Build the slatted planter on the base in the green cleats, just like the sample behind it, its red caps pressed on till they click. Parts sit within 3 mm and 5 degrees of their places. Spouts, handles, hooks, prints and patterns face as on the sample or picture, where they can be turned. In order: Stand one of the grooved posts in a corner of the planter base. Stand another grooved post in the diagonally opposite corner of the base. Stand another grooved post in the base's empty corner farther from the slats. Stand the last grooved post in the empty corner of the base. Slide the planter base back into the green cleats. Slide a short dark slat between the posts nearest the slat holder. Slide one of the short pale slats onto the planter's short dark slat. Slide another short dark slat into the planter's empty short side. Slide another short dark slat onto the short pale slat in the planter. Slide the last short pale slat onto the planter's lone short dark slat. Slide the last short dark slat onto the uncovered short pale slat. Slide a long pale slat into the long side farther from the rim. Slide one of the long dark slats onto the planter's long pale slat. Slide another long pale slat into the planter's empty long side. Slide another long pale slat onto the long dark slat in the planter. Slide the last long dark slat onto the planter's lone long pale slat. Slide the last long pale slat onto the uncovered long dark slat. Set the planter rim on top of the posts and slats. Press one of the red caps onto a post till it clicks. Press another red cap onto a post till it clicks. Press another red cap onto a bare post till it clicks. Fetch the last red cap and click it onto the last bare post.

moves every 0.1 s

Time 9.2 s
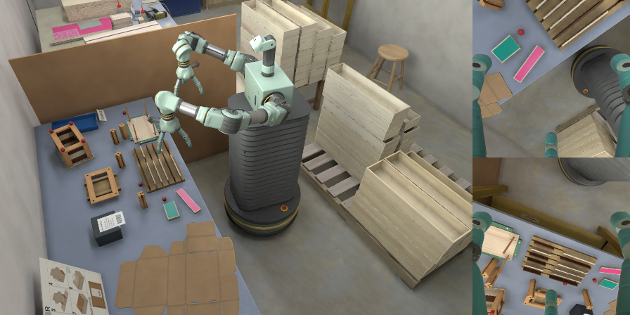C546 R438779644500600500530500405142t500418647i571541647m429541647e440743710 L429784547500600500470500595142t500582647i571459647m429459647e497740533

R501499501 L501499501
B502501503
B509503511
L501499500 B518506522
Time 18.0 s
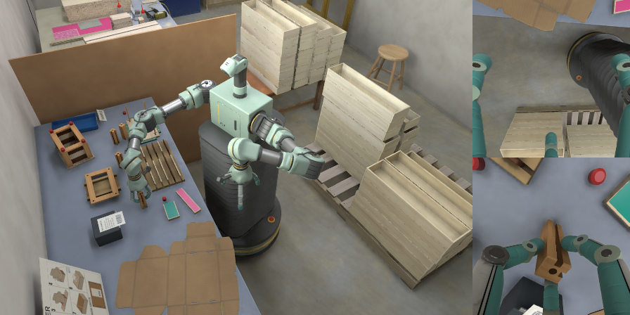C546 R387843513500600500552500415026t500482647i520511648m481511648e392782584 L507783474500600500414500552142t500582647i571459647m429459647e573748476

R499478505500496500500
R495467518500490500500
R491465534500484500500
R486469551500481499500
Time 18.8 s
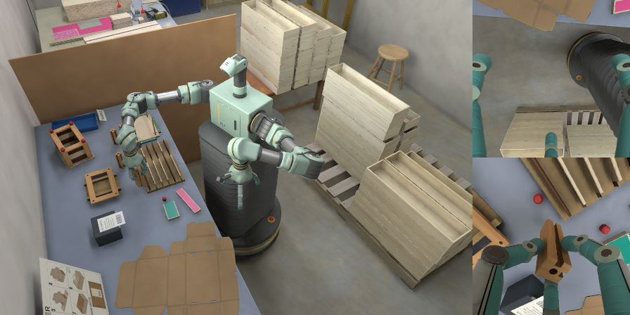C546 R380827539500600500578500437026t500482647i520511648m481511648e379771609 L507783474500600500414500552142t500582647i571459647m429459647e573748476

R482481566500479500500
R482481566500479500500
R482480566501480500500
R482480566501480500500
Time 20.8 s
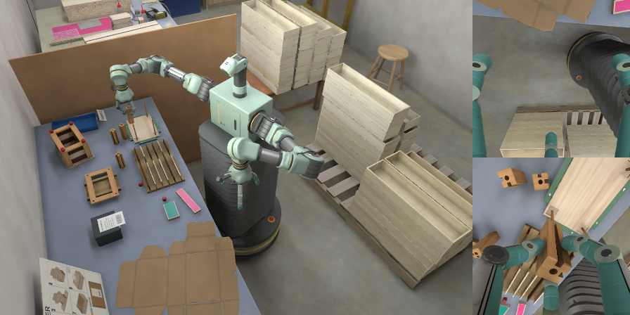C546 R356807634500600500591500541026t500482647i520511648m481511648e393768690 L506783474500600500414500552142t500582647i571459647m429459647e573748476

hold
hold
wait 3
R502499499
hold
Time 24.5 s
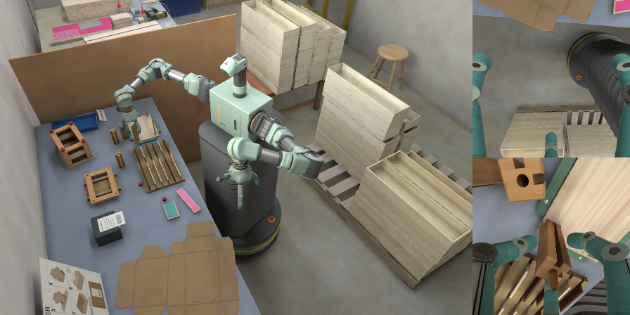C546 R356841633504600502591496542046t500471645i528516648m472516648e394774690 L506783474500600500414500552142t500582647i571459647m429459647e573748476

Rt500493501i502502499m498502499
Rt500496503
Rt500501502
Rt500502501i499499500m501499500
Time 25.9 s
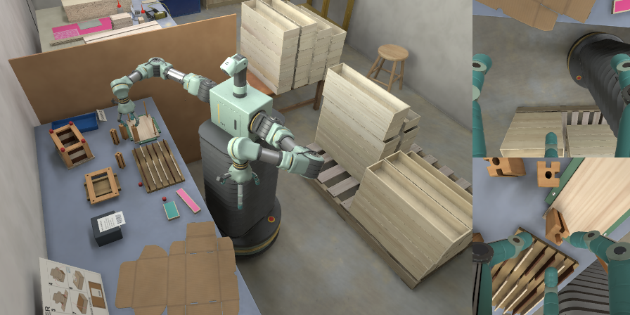C546 R356823629503600502584497554052t500466647i530517647m470517647e392770687 L507783474500600500414500552142t500582647i571459647m429459647e573748476

R490499443499476500500
R490509435499476501500
R489514433499477501500
R490514433499477501500
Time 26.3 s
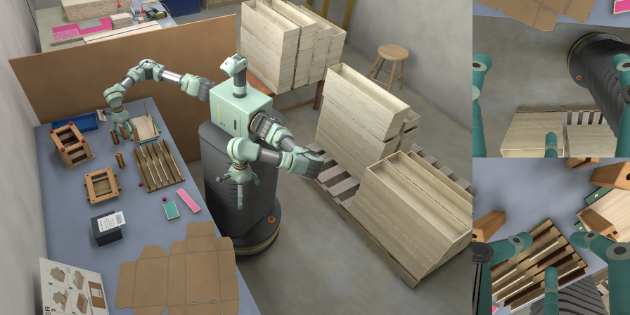C546 R351824608502600502565497576052t500466647i530517647m470517647e383764670 L506783474500600500414500552142t500582647i571459647m429459647e573748476

R490514435499478501500
R491512441498480501500
R492510450498483502500
R494507464498487501500
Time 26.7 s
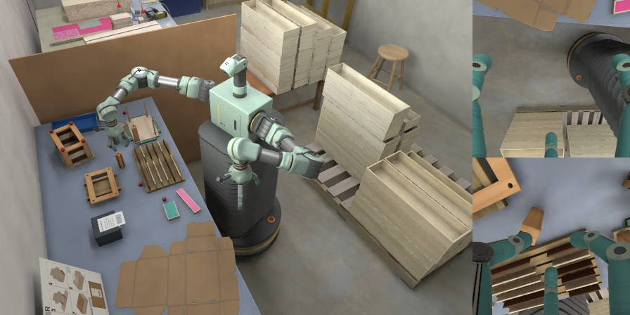C546 R347829587501600501545499589052t500466647i530517647m470517647e377764650 L507783474500600500414500552142t500582647i571459647m429459647e573748476

R497504476499491501500
R499501488
hold
R500499500
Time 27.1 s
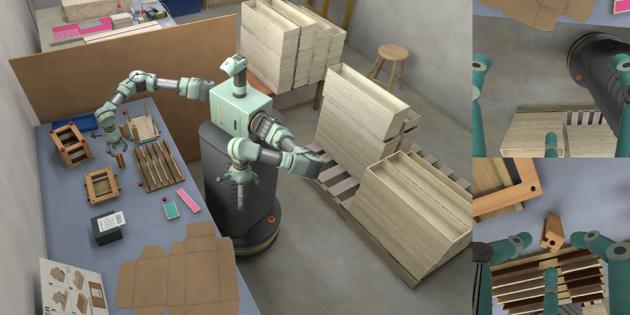C546 R346831581501600500538499593052t500466647i530517647m470517647e376765644 L507783474500600500414500552142t500582647i571459647m429459647e573748476

hold
hold
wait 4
R500505502
R500512502
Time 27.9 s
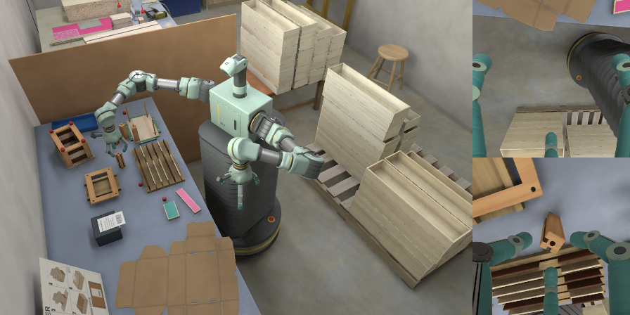C546 R346831581500600500538500593052t500466647i530517647m470517647e376765644 L507783474500600500414500552142t500582647i571459647m429459647e573748476

R500523502
R501528501
R501527501
R501520501
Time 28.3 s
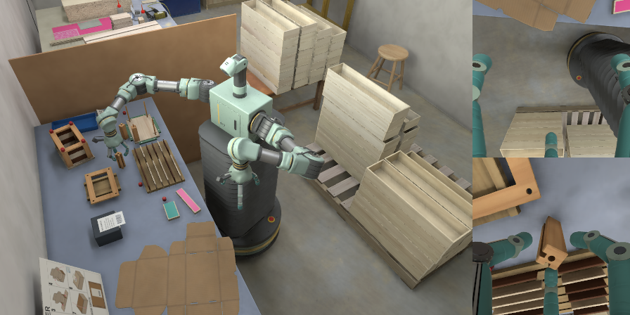C546 R345840581500600500538499593052t500466647i530517647m470517647e376769644 L507783474500600500414500552142t500582647i571459647m429459647e573748476

R501511501
hold
hold
hold
Rt500510500i492495500m508495500
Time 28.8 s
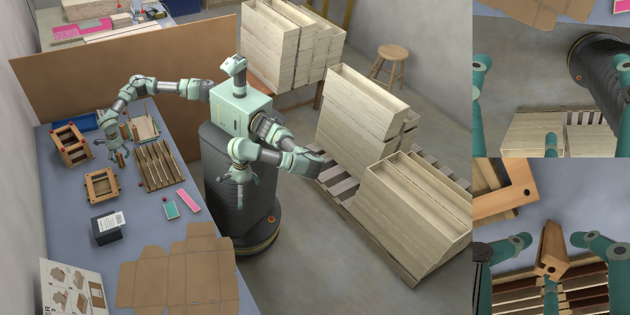C546 R345843581500600500538500593052t500466647i530517647m470517647e376771644 L507783474500600500414500552142t500582647i571459647m429459647e573748476

Rt500517500i489494500m511494500
hold
hold
Ri496498499m504498499
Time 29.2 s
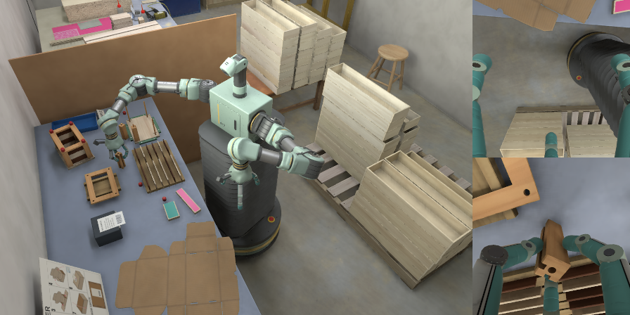C546 R345843581500600500538500593029t500481647i521512647m479512647e376771644 L507783474500600500414500552142t500582647i571459647m429459647e573748476

Rt500505499i494497499m506497499
Rt500506498i492495498m508495498
Rt500507497i490494497m510494497
Rt500508496i489493495m511493495
Rt500509495i488492494m512493494
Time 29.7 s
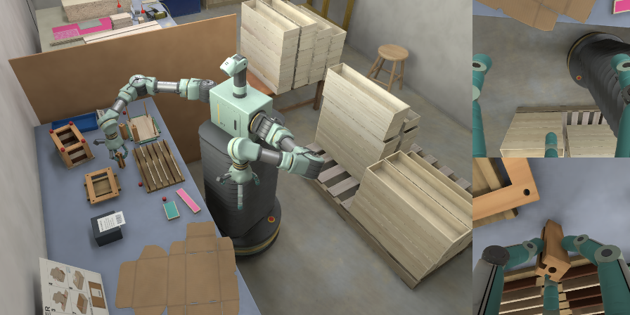C546 R346843581500600500538500593026t500482647i520511648m480511648e376771644 L507783474500600500414500552142t500582647i571459647m429459647e573748476

Rt500509495i487492493m513492493
hold
hold
R501489500500501500500
R501477502500503500500
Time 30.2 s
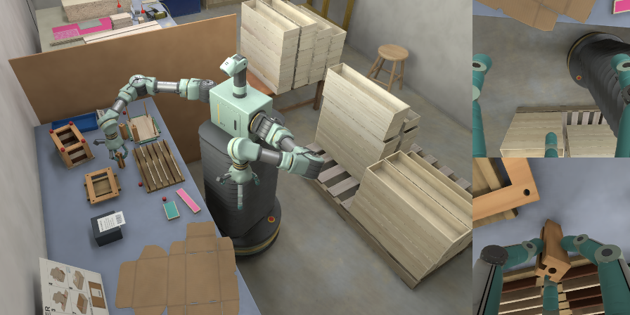C546 R345843581500600500538500593025t500482646i519510647m481510647e376771644 L507783474500600500414500552142t500582647i571459647m429459647e573748476

R502461509500507501500
R503452519500512501500
R505452535500515500500
R507458548500517500500
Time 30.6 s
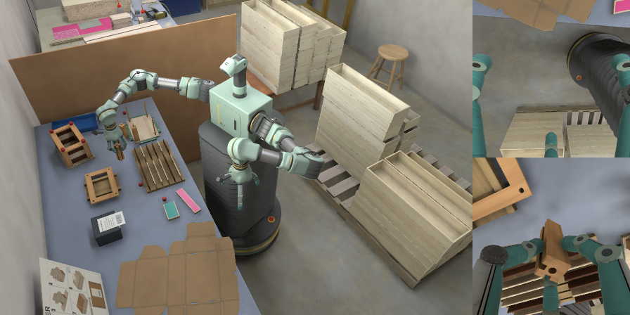C546 R346828586500600500548500588025t500482646i519510647m481510647e377764650 L507783474500600500414500552142t500582647i571459647m429459647e573748476

R508466558500517499500
R508470561500516500500
R508471562500516500500
R509472562500516500500
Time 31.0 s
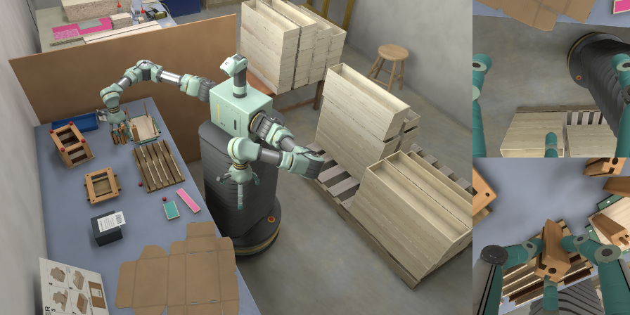C546 R349819604500600500563500578025t500482646i519510647m481510647e383762669 L507783474500600500414500552142t500582647i571459647m429459647e573748476

R509472562500516499500
R509473560501515499500
R508476554501513499500
R507479545501511500500
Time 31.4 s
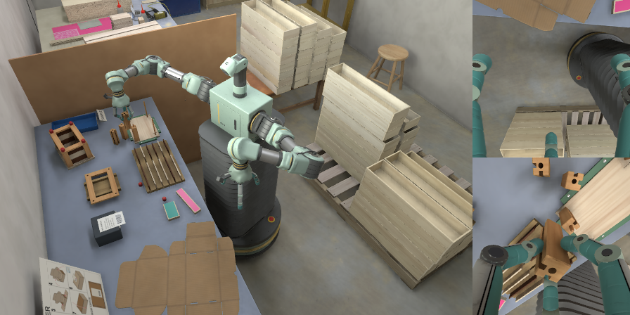C546 R352810625500600500576500565025t500482646i519510647m481510647e390765685 L507783474500600500414500552142t500582647i571459647m429459647e573748476

R505485532501508500500
R504489521501505500500
R502494511501503500500
hold
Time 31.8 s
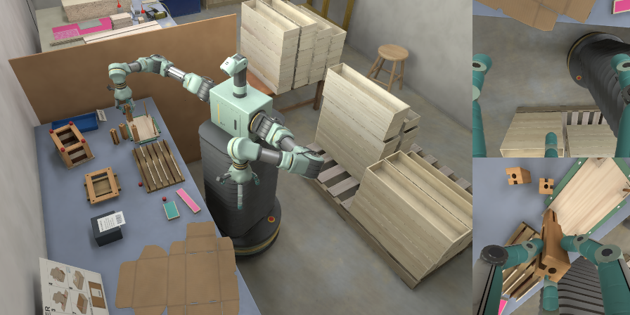C546 R354805636500600500582500557025t500482646i519510647m481510647e394767690 L506783474500600500414500552142t500582647i571459647m429459647e573748476

hold
hold
B499499499
B494493490
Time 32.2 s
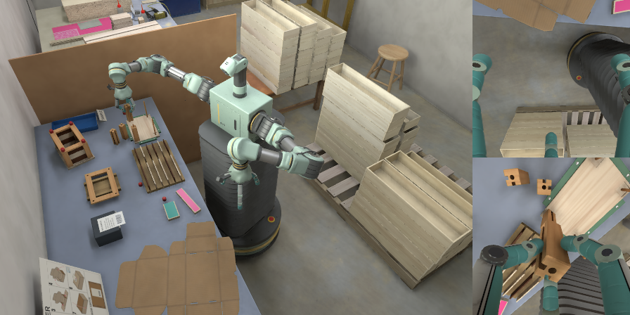C546 R354805636500600500583500556025t500482646i519510647m481510647e394767690 L506783474500600500414500552142t500582647i571459647m429459647e573748476

B483482474
B472470458
B465463449
B466463450
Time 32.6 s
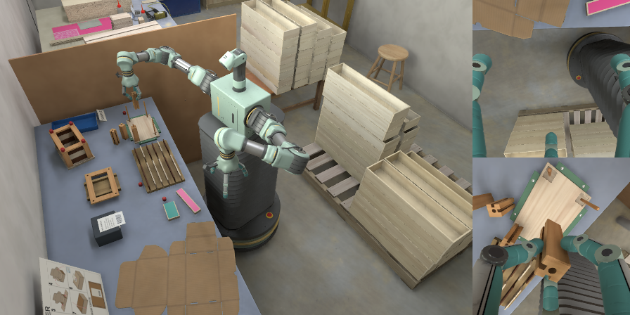C546 R359805671500600500588500547025t500482646i519510647m481510647e403768715 L491783492500600500421500561142t500582647i571459647m429459647e560748485

R501499503499500500500 B473471459
B485484477
hold
hold
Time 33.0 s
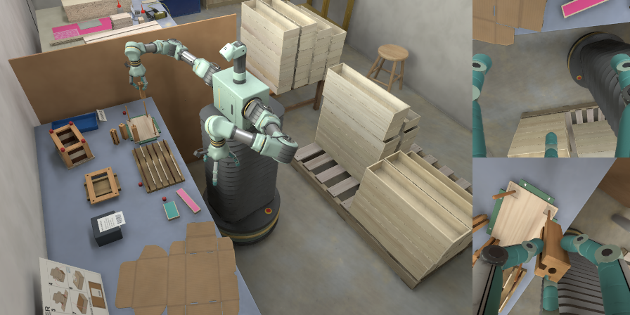C546 R363805689500600499591500541025t500482646i519510647m481510647e411767734 L485782504500600500425500566142t500582647i571459647m429459647e551748492

hold
hold
hold
R501500508
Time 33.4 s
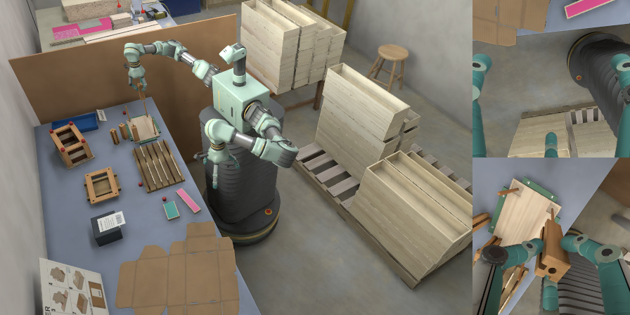C546 R362805687500600500591500542025t500482646i519510647m481510647e411767733 L485783501500600500425500566142t500582647i571459647m429459647e551748492

hold
hold
hold
hold
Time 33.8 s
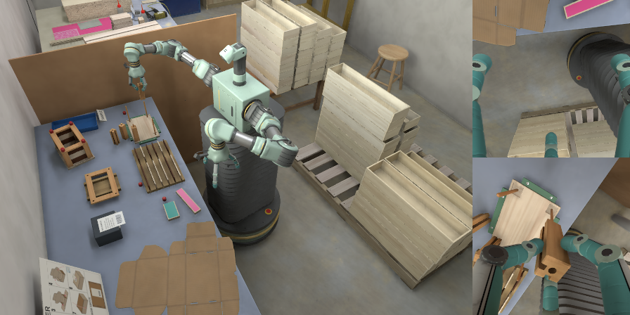C546 R362805687500600500591500542025t500482646i519510647m481510647e411767733 L485783501500600500425500566142t500582647i571459647m429459647e550748492

hold
R501502502500500499500
R501505502
R501507501501500498500
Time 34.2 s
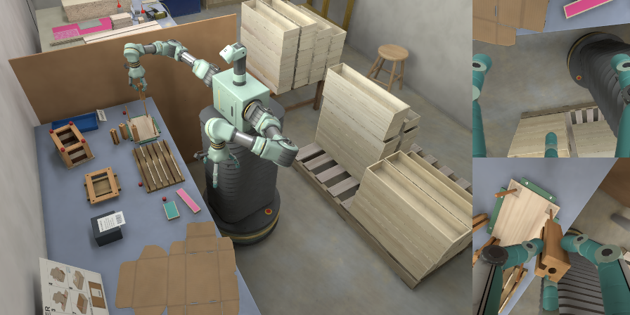C546 R362806687501600500591499542025t500482646i519510647m481510647e411767733 L485783501500600500425500566142t500582647i571459647m429459647e550748492

R501506500
hold
R501501500
hold
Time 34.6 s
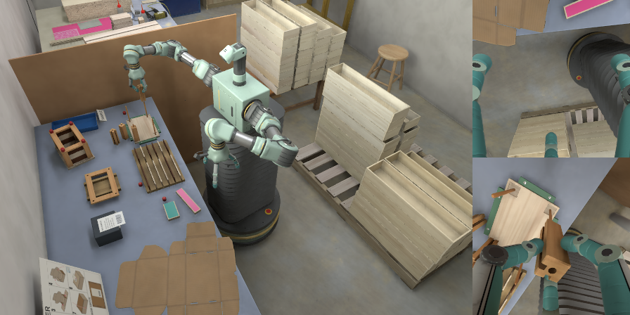C546 R362808687502600501591498542025t500482646i519510647m481510647e411768733 L485783501500600500425500566142t500582647i571459647m429459647e550748492

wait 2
R502500500
R502503500
R502505500
R502505500
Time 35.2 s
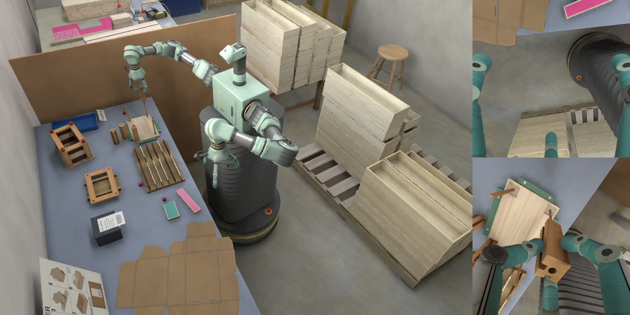C546 R362809687502600501591498542025t500482646i519510647m481510647e411768733 L485783501500600500425500566142t500582647i571459647m429459647e550748492

R502505500
R502506500
R501512500
R501519500
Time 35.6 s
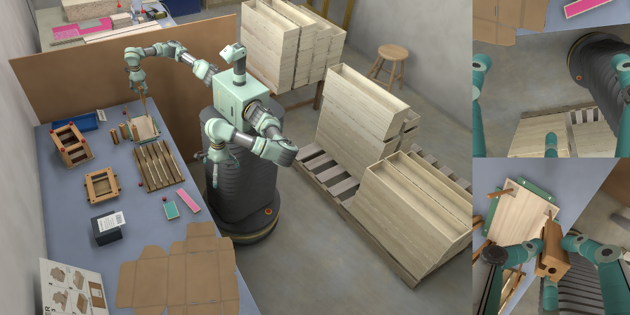C546 R363812687502600501591498542025t500482646i519510647m481510647e411769734 L485783501500600500425500566142t500582647i571459647m429459647e550748492

R501529501
R501535501
R502539501
R501540500
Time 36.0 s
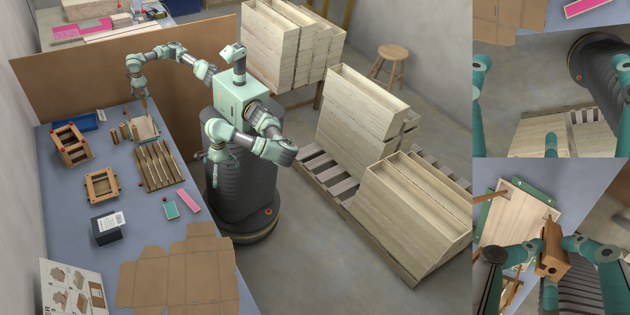C546 R362823687502600501591497542025t500482646i519510647m481510647e412772735 L485783501500600500425500566142t500582647i571459647m429459647e550748492

R501539500
R501537500
R502529500
R502521500
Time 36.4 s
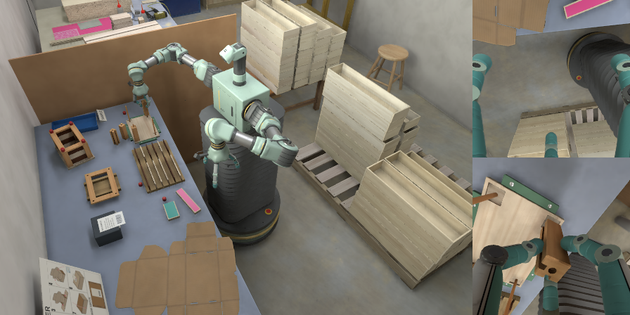C546 R362836687502600501591497542025t500482646i519510647m481510647e412774735 L485783501500600500425500566142t500582647i571459647m429459647e550748492

R501513501
R501508501
R501504500
hold
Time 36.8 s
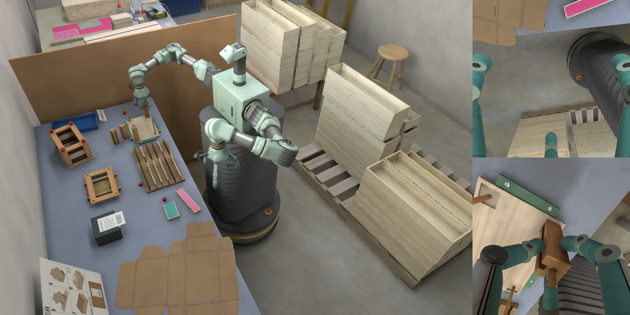C546 R363841687502600501591498542025t500482646i519510647m481510647e412774735 L485783501500600500425500566142t500582647i571459647m429459647e550748492

R501499500500500500500
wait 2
Rt500489500i510506500m490506500
Rt500486498i510506499m490506499
Rt500488496i509506498m491505498
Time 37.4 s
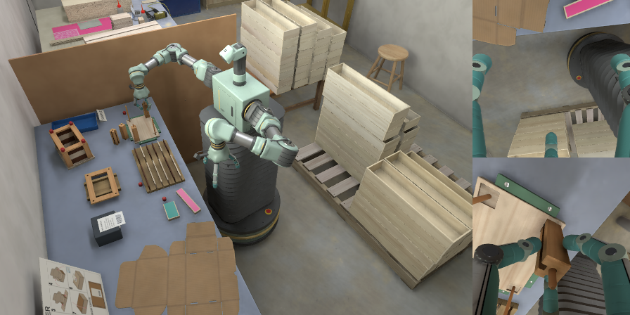C546 R363841687502600501591497542038t500475646i524513646m476513646e412774735 L485783501500600500425500566142t500582647i571459647m429459647e550748492

Rt500487500i509506500m491506500
Rt500494502i503502501m496503501
Rt500498503i501501501m499501501
hold
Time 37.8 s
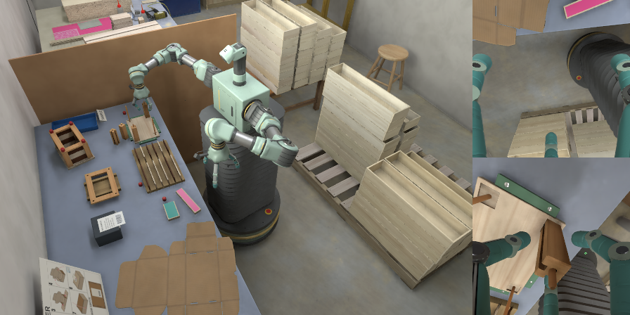C546 R363841687502600501591497542056t500464646i531518646m469518646e412774735 L485783501500600500425500566142t500582647i571459647m429459647e550748492

Ri498499500m502499500
hold
Rm501500500
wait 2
R501488500
R501476500
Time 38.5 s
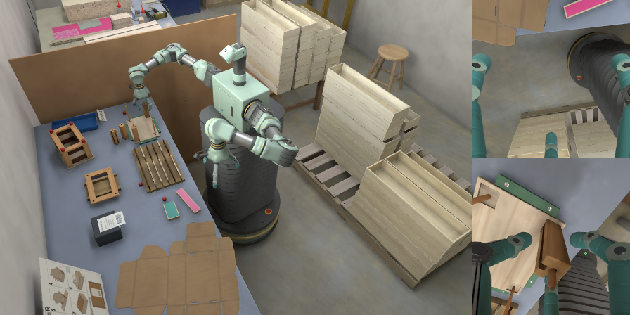C546 R363841687502600501591497542052t500466646i529517647m471517646e412774735 L485783501500600500425500566142t500582647i571459647m429459647e550748492

R500457498500497500500
R499447495500492500500
R491450482500485500500
R483464468500481500500e475476471
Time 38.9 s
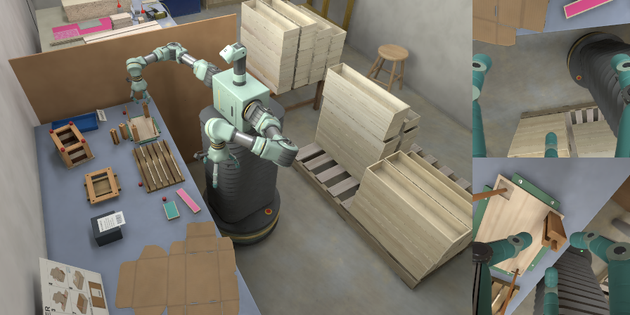C546 R362825686502600501588498548052t500466646i529517647m471517646e411772734 L485783501500600500425500566142t500582647i571459647m429459647e550748492

R474484453500479500500
R469498445500479500500
R467508440499479501500
R467511439499479501500
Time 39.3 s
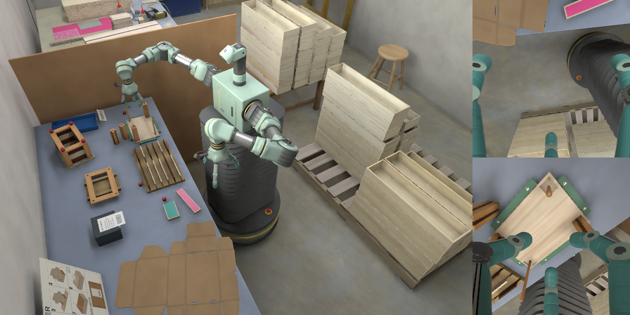C546 R351822668502600501573497569052t500466646i529517647m471517646e399764719 L485783501500600500425500566142t500582647i571459647m429459647e550748492

R467511439499480501500
R467510440499480501500
R467511440499480501500
R468511442499481501500
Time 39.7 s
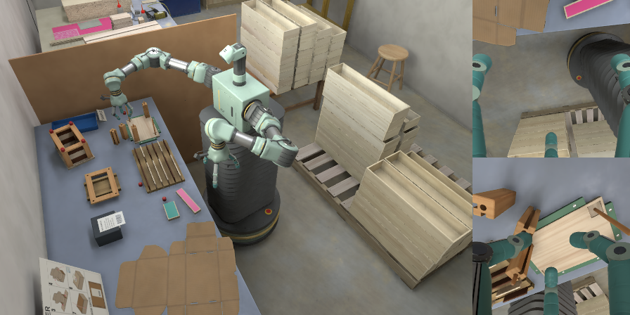C546 R340826650502600501557498582052t500466646i529517647m471517646e388762697 L485783501500600500425500566142t500582647i571459647m429459647e551748492

R471510447499483502500
R476508455499485502500
R483505468499489501500
R489502479499492501500
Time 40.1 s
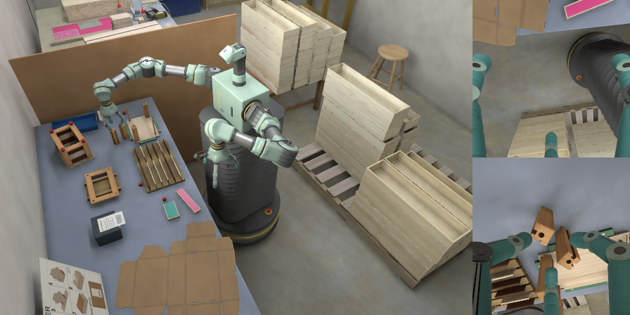C546 R329830631501600500537499593052t500466646i529517647m471517646e383765676 L485783501500600500425500566142t500582647i571459647m429459647e551748492

R494501490
hold
R500499500
hold
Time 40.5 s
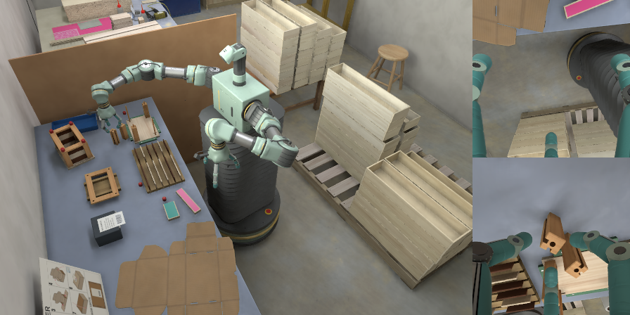C546 R327831628500600500534500594052t500466646i529517647m471517646e383765672 L485783501500600500425500566142t500582647i571459647m429459647e551748492

hold
R501505501
R501512502
R502523502
R501528502
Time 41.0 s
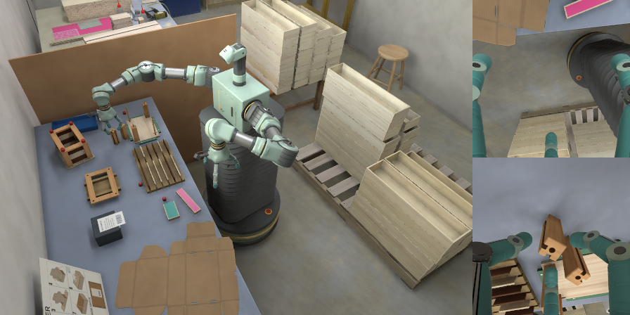C546 R327836629500600500534500594052t500466646i529517647m471517646e382767672 L485783501500600500425500566142t500582647i571459647m429459647e551748492

R501527501
R501520501
R502511500
hold
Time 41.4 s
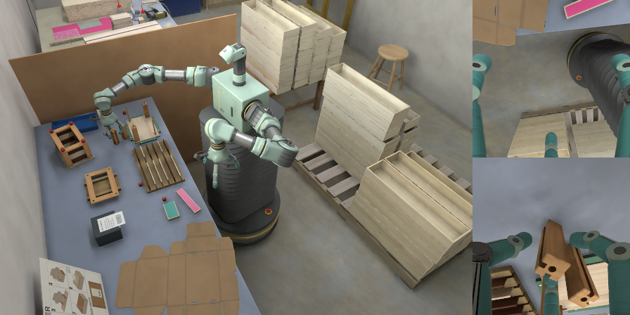C546 R327843628500600500534500594052t500466646i529517647m471517646e382772672 L485783501500600500425500566142t500582647i571459647m429459647e551748492

hold
hold
Rt500510500i491495500m508495500
Rt500517500i489494500m511493500
Rm510494500
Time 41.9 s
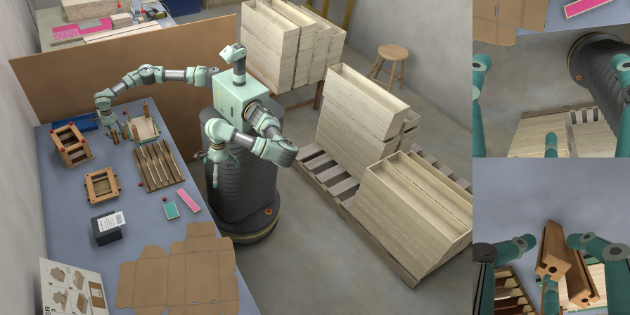C546 R327843628500600500534500594038t500474647i523513647m476514647e382772672 L485783501500600500425500566142t500582647i571459647m429459647e551748492

hold
Ri496498500m504498500
Rt500505499i495497499m507497499
R501499501t500506499i493496498m509496498
Rt500508498i491495497m511496497
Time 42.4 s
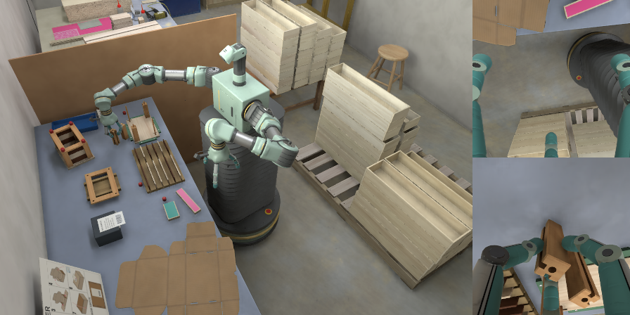C546 R327843628500600500534500594027t500482647i520511648m480511648e382772672 L485783501500600500425500566142t500582647i571459647m429459647e551748492

Rt500508497i489495496m512495495
Rt500508496i487494494m512494493
hold
hold
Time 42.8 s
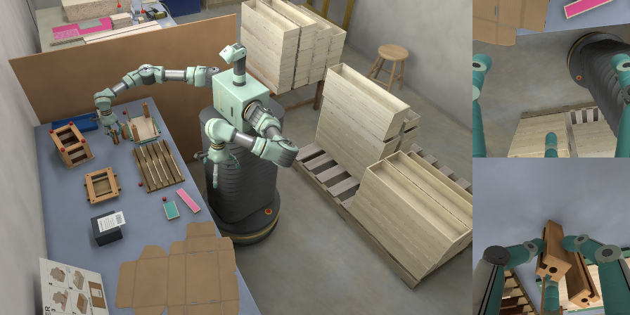C546 R327843628500600500534500594026t500483647i520511647m481512647e382772672 L485783501500600500425500566142t500582647i571459647m429459647e551748492

hold
R501489501
R501477501500498500500
R501460501500493500500
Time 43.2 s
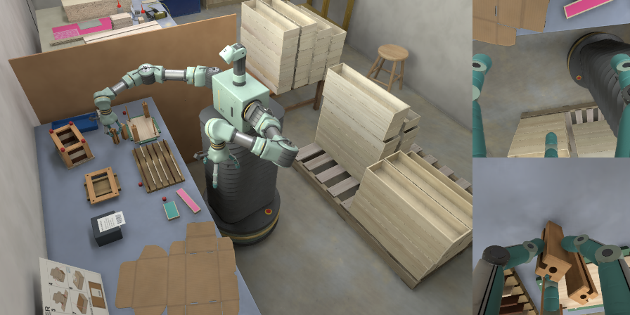C546 R327841629500600500534500594025t500483647i520511647m481511647e382771672 L485783501500600500425500566142t500582647i571459647m429459647e551748492

R501447501500488500500
R502438502500485500500
R502434503501483500500
R504436511501482500500
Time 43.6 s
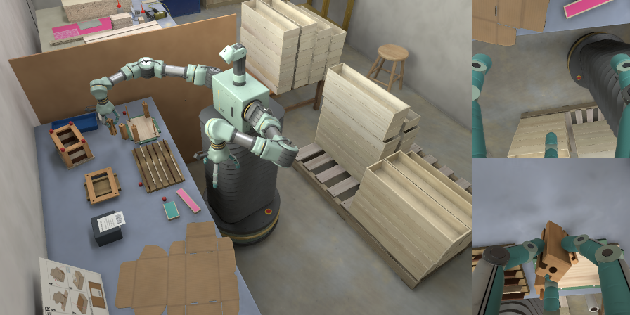C546 R327824629500600500521500598025t500483647i520511647m481511647e383760672 L485783501500600500425500566142t500582647i571459647m429459647e551748492

R506441521501480500500
R509455538501481500500
R512469552501481500500
R513482562501482500500
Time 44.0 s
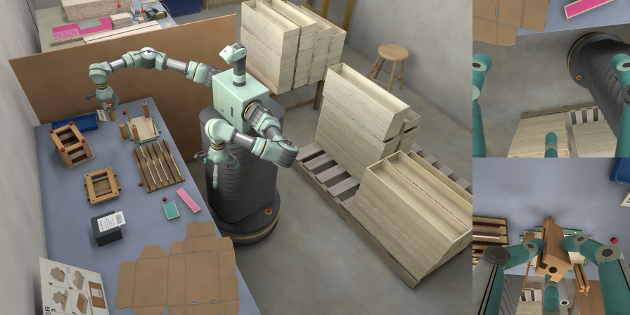C546 R329805639500600501496499600025t500483647i520511647m481511647e387750681 L485783501500600500425500566142t500582647i571459647m429459647e551748492

R514489565500483500500
R514492565500483500500
R514493564501484500500
R513496558501484500500
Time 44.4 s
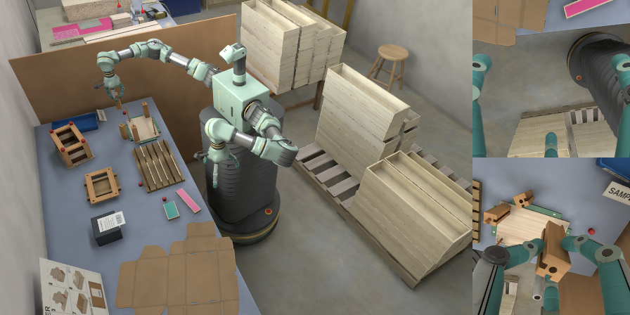C546 R334802659499600501478499597025t500483647i520511647m481511647e393749701 L485783501500600500425500566142t500582647i571459647m429459647e551748492

R512502550501485499500
R508509534501487499500
R505514519501490499500
R503515507
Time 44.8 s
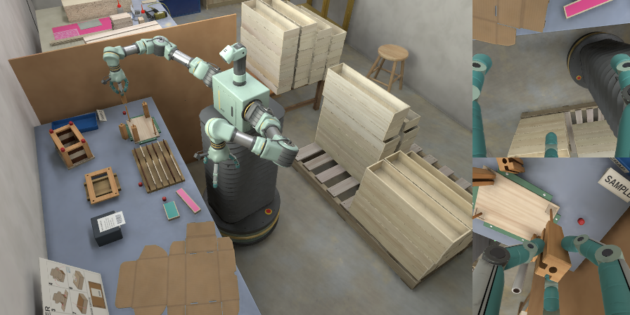C546 R338804675499600502460498592025t500483647i520511647m481511647e397751712 L485783501500600500425500566142t500582647i571459647m429459647e551748492

R502512502
hold
R501501500
hold
